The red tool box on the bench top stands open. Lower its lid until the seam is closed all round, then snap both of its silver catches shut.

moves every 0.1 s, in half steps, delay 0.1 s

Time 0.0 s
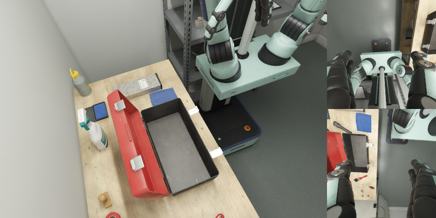C555 R547589383500600500594500534153t500408677i515590678m485590678e531567456 L632588391500600500406500466152t500592677i515409678m485409678e660566461

hold
R489506491500500503500t500504500i500497500m500497500
R473514479498500506500t500507500i500493500m500493500
R452524464496500510500t500509500i500490500m500490500
R436534452495500515500t500510500i500490500m500490500
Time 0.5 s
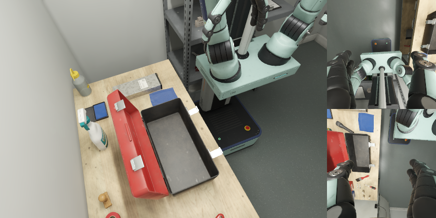C555 R543591380497600499594503534148t500414677i515584679m485584679e530567455 L632588391500600500406500466152t500592677i515409678m485409678e660566461

R425540443494500519500t500509500i500490500m500490500
R422542441494500519500t500507499i500490499m500490499
R419540441491500519500t500506499i500490499m500490499
R419540441491500519500t500506500i500490500m500490500
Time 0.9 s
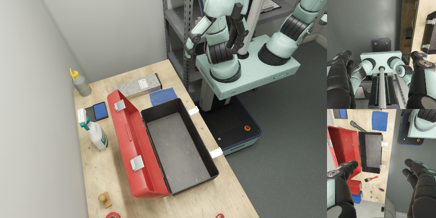C555 R526599368485599496593516534123t500425677i515571678m485571678e529568452 L632588391500600500406500466152t500592677i515409678m485409678e660566461

R419542441493498520500t500507500i500490500m500490500
R419542441493498520500t500508500i500489500m500489500
R420542439493500520500t500508500i500489500m500489500
R419542441491500519500t500508500i500489500m500489500
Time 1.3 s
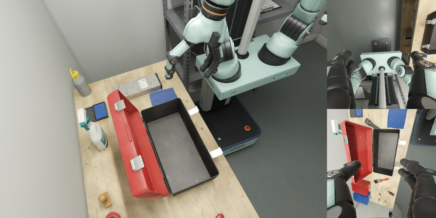C555 R509608355471595492589530534102t500434677i515558678m485558678e527568447 L632588391500600500406500466152t500592677i515409678m485409678e660566461

R418542439491500519500t500508500i500488500m500488500
R418542439492500522500t500509500i500489500m500489500
R419542441492498522500t500509500i500495500m500495500
R419542441491498519500t500509500i500496500m500496500
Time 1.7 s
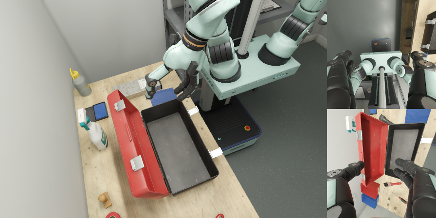C555 R491618342458590488584543532078t500444677i515545678m485545678e526568439 L632588391500600500406500466152t500592677i515409678m485409678e660566461

R419542444493500518500t500510500
R421544448494500516500t500501500i500499500m500499500
R423548455494498513500t500508499i500492499m500492499
R425548462495498509500t500502500i500499500m500499500
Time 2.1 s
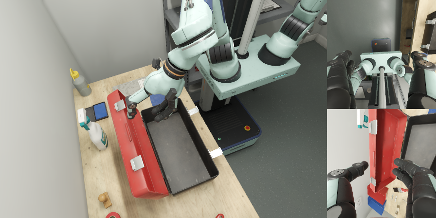C555 R473627331448584485579554531068t500452677i515542678m485542678e525570430 L632588391500600500406500466152t500592677i515409678m485409678e660566461

R437542472i500499500m500499500
R450534481497500503500t500501500i500503500m500503500
R469522489i500502500m500502500
hold
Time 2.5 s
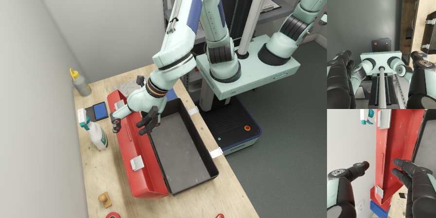C555 R461636325446583484577556530063t500456676i515541678m485541678e523572422 L632588391500600500406500466152t500592677i515409678m485409678e660566461

hold
hold
hold
R488518495
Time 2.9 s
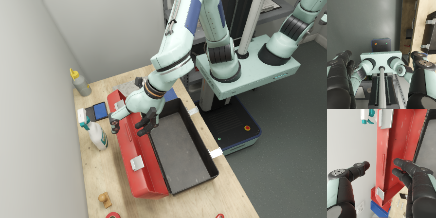C555 R460636325446582483577557530063t500456676i515541678m485541678e523572422 L632588391500600500406500466152t500592677i515409678m485409678e660566461

R475536492
R467550490
R465554488
R475552492
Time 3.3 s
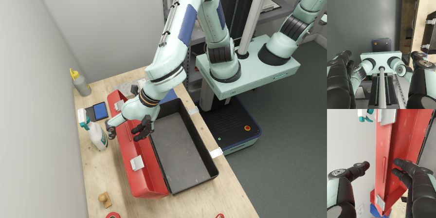C555 R455644323446582484577557530063t500457676i515541678m485541678e522574418 L632588391500600500406500466152t500592677i515409678m485409678e660566461

R490544499
R518524510
R544502517500498497500
R558480521501500493500
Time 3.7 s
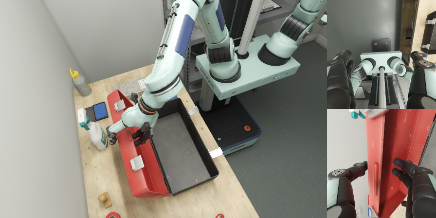C555 R455652324446582483577557530064t500455676i515541678m485541678e521575416 L632588391500600500406500466152t500592677i515409678m485409678e660566461

R564470524505500488500
R571468525506500487500t500504500
R573470526506500487500t500505500
R574474527506502487500t500505500
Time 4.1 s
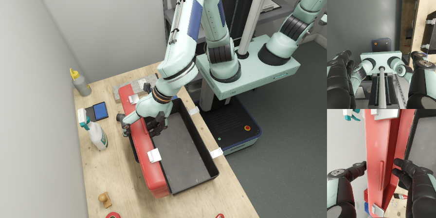C555 R469646329452587485581550531065t500455677i515541678m485541678e523572423 L632588391500600500406500466152t500592677i515409678m485409678e660566461

R573480526506502487500t500504500
R571492525505500491500
R568504525502500494500
R567516526501500498500
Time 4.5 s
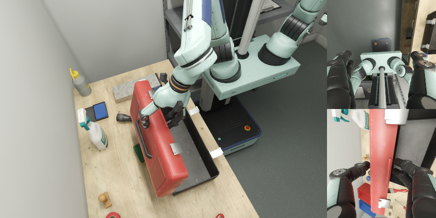C555 R483643333458590488584543532061t500458677i515541678m485541678e525570429 L632588391500600500406500466152t500592677i515409678m485409678e660566461

R563524525500500503500t500499500
R550526519498500506500t500498500
R536520513498500506500
R520510507
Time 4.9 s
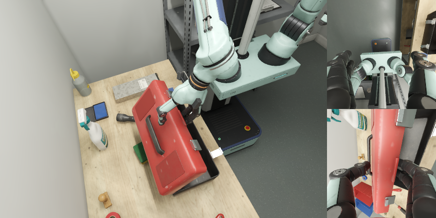C555 R497648339456589487583546532062t500458677i515542678m485542678e525569435 L632588391500600500406500466152t500592677i515409678m485409678e660566461

Ri500499500m500499500
R500500500
hold
R502502501500500500500t500498500i500501500m500501500
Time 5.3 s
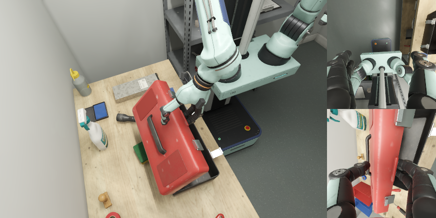C555 R498649339455588487582547532062t500457677i515542678m485542678e526569435 L632588391500600500406500466152t500592677i515409678m485409678e660566461

R516512506496500507500t500494500i500505500m500505500
R531524511495500515500t500491500i500510500m500510500
R539540516494500519500t500489500i500512500m500512500
R542552515493500520500t500489500i500514500m500514500
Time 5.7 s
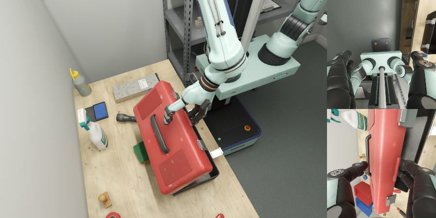C555 R502652341449585485579553531077t500450677i515549678m485549678e526569436 L632588391500600500406500466152t500592677i515409678m485409678e660566461

R539558516492500522500t500489500i500515499m500515499
R534558513492500522500t500493500i500511499m500512499
R526554512491498519500i500507499
R523550510494498516500i500502500m500502500
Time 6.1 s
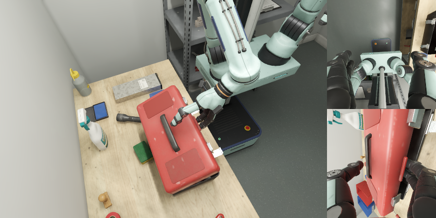C555 R509663343437575480570566528104t500439677i515565678m485566678e527569431 L632588391500600500406500466152t500592677i515409678m485409678e660566461

R521536510496500510500i500498500m500498500
R519524509498500506500i500496501m500496501
R518518510i500494501m500494501
R516514509i500494501m500494501
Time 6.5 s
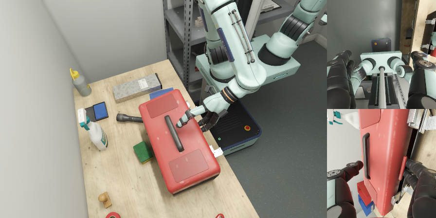C555 R514672345431568477563573525106t500438677i515567678m485567678e528570424 L632588391500600500406500466152t500592677i515409678m485409678e660566461

R515512505i500494500m500494500
R510508504i500494500m500494500
R506504502i500495500m500495500
Ri500496500m500496500
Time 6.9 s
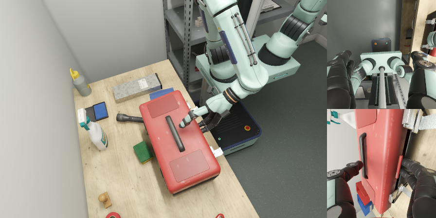C555 R516674346431568477563573526101t500438677i515562678m485562678e528571421 L632588391500600500406500466152t500592677i515409678m485409678e660566461

Ri500496500m500496500
hold
hold
R503502503
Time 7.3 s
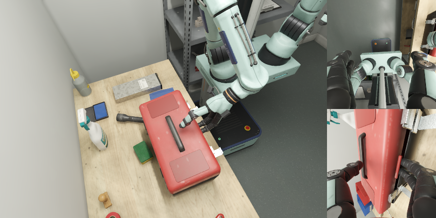C555 R516674346431568477563573526100t500438677i515560678m485560678e528571421 L632588391500600500406500466152t500592677i515409678m485409678e660566461

R504506501i500498500m500498500
R504510501
R502510501i500499500
R502510501m500499500
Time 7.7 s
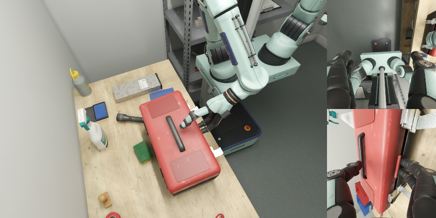C555 R517676347431568477563573526099t500438677i515559678m485560678e529571420 L632588391500600500406500466152t500592677i515409678m485409678e660566461

R502510501
R500508500
R500506500i500499500
R500504500i500499500m500499500
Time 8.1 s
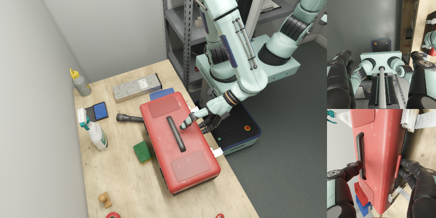C555 R517678347431568477563573526100t500438677i515560678m485560678e529571418 L632588391500600500406500466152t500592677i515409678m485409678e660566461

R500504500
R500504500i500499500m500499500
R502504501i500499500m500499500
R502504501
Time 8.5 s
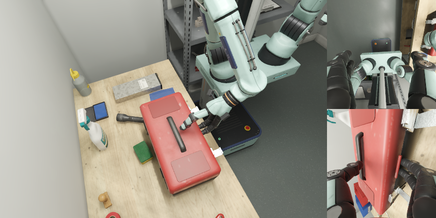C555 R517680347431568477563573526100t500438677i515560678m485560678e529572417 L632588391500600500406500466152t500592677i515409678m485409678e660566461

R500504500
Ri500499500
Ri500500501m500501500
Ri500501500m500501500
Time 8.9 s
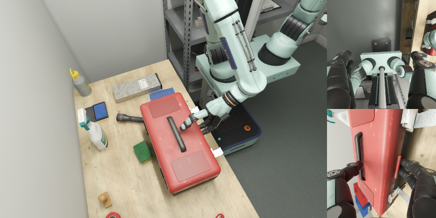C555 R517680347431568477564573526100t500438677i515560678m485560678e529572417 L632588391500600500406500466152t500592677i515409678m485409678e660566461

hold
R502502501t500499500i500501500m500501500
R517506496498500506500t500495500i500505500m500505500
R536512489497500513500t500492500i500508500m500508500
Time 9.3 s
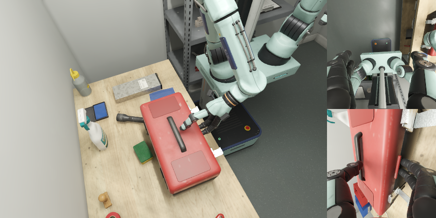C555 R517680347431568477563573525101t500438677i515561678m485561678e529572417 L632588391500600500406500466152t500592677i515409678m485409678e660566461

R551524475494500519500t500491500i500509500m500509500
R554532462492500522500
R554532449492500522500
R552526437493500520500
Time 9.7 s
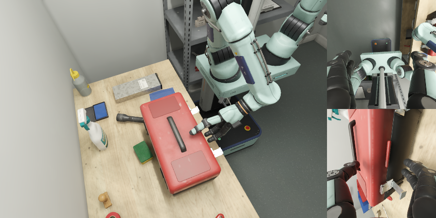C555 R527685340422557474553582522119t500428677i515570678m485570678e535577399 L632588391500600500406500466152t500592677i515409678m485409678e660566461

R546514431494498519500
R535496435494498516500
R522476450495498512500
R508458472
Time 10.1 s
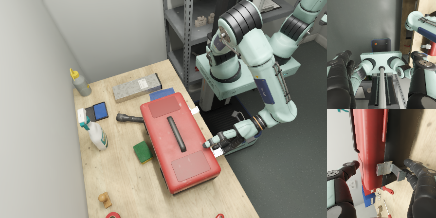C555 R535687328416547472543588519120t500428677i515571678m485570678e548587382 L632588391500600500406500466152t500592677i515409678m485409678e660566461

R496450489
R488454495
R484464494m500499500
R481474491i500499500
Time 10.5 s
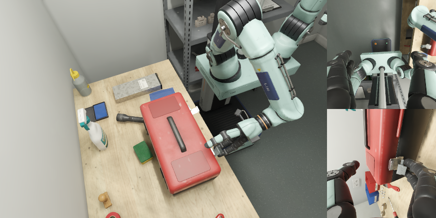C555 R535678324415544471541590518121t500428677i515571678m485571678e548584386 L632588391500600500406500466152t500592677i515409678m485409678e660566461

R482484493
hold
hold
hold
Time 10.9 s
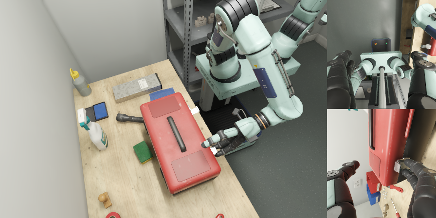C555 R532674322415544471541589518121t500428677i515571678m485571678e546582388 L632588391500600500406500466152t500592677i515409678m485409678e660566461

hold
R507504519500504500500
R514508541500510500500
R512514566499516502500
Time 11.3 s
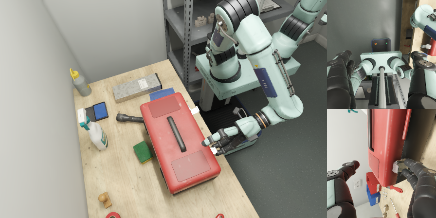C555 R533675325415545472541589518121t500428677i515571678m485571678e546582388 L632588391500600500406500466152t500592677i515409678m485409678e660566461

R499520584499522502500
R484526592500528500500
R473526593502532501500
R469528594502532501500
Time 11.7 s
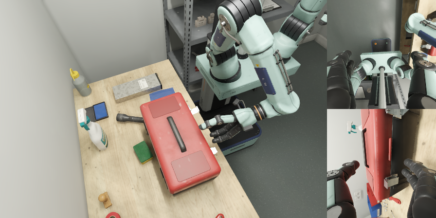C555 R532679343411544487543590510121t500428677i515571678m485571678e548582388 L632588391500600500406500466152t500592677i515409678m485409678e660566461

R469528594502530501500
R467526596500530500500
R467522593500530500500e474506499
R468514589500526500500
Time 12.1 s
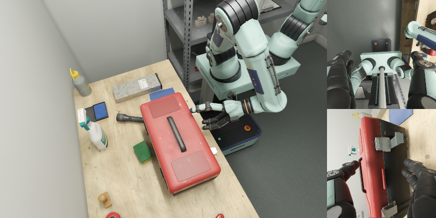C555 R525685364410543506543590500121t500428677i515571678m485571678e546582388 L632588391500600500406500466152t500592677i515409678m485409678e660566461

R469504582500522500500
R474488567501518498500
R480474551501512498500
R485460527
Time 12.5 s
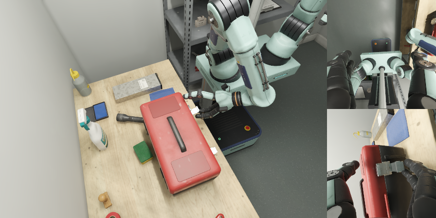C555 R519684380412543518543590494121t500428677i515571678m485571678e541581392 L632588391500600500406500466152t500592677i515409678m485409678e660566461

R491452508502504501500
R490454496
R485464493
R481474491
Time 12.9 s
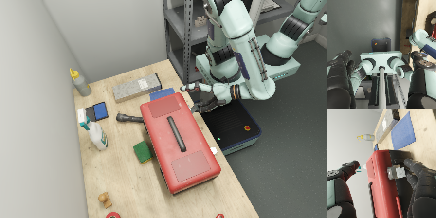C555 R517675382412543520543590494121t500428677i515571678m485571678e537576402 L632588391500600500406500466152t500592677i515409678m485409678e660566461

R482482493
R490490496
hold
hold
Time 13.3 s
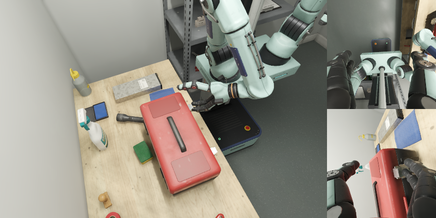C555 R514672381412543521542590494121t500428677i515571678m485571678e535574407 L632588391500600500406500466152t500592677i515409678m485409678e660566461

R521496494500500497500t500498500i500502500m500502500
R545488488498500493500t500495500i500505500m500506500
R561466481496500489500t500491500i500509500m500509500
R562446477496500486500t500490500i500510500m500510500
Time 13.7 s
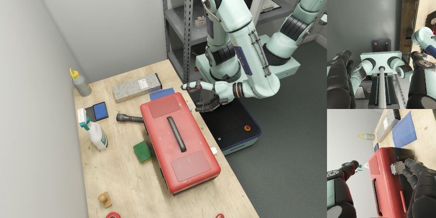C555 R520670379413546520545589493128t500424677i515574678m485575678e536574406 L632588391500600500406500466152t500592677i515409678m485409678e660566461

R553428475497500482500t500492500i500510500m500509500
R542422473496502480500t500494500
R530434478497502485500
R520454483498500490500
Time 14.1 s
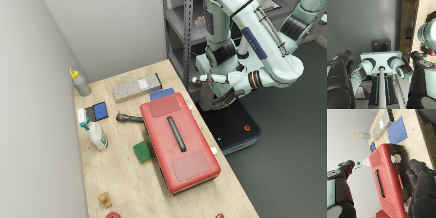C555 R531655374421558519557582490150t500414677i515586678m485585678e535571416 L632588391500600500406500466152t500592677i515409678m485409678e660566461

R509476489500500494500
hold
hold
hold
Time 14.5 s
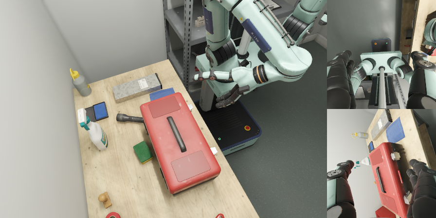C555 R533651372423561519560579490151t500413677i515586678m485585678e534570419 L632588391500600500406500466152t500592677i515409678m485409678e660566461

hold
hold
hold
hold
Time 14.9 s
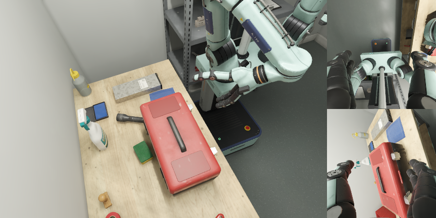C555 R533651372423561519560579490151t500413677i515586678m485585678e534570419 L632588391500600500406500466152t500592677i515409678m485409678e660566461

hold
hold
hold
hold
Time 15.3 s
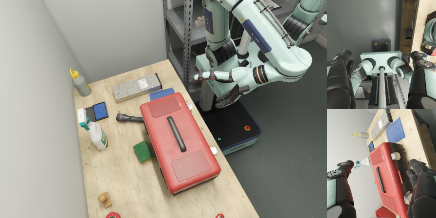C555 R533651372423561519560579490151t500413677i515586678m485585678e534570419 L632588391500600500406500466152t500592677i515409678m485409678e660566461

hold
hold
hold
hold
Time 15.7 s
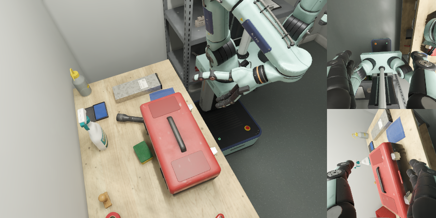C555 R533651372423561519560579490151t500413677i515586678m485585678e534570419 L632588391500600500406500466152t500592677i515409678m485409678e660566461

done
